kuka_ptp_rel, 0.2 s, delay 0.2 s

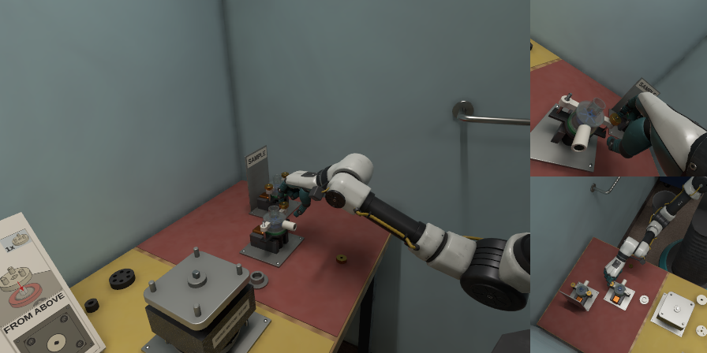R joints 24 24 98 11 -56 14, 619 -391 105, 41 -7 -91, 89 -15 42, 24, tips 15 20 124, 15 75 126, 6 43 74, -10 40 66, -21 39 59. Torso joints 285. Base. Camera 232 261 526, 53 -75 -40, -83 -55 -7

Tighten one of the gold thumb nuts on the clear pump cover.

PTP_REL {A1 0.07, A2 -0.09, A3 -0.06, A4 -0.05, A5 -0.03, A6 -0.07}
GRIP(23.8)
SET_index({index_x 0.3, index_y -1.1, index_z 0.4})
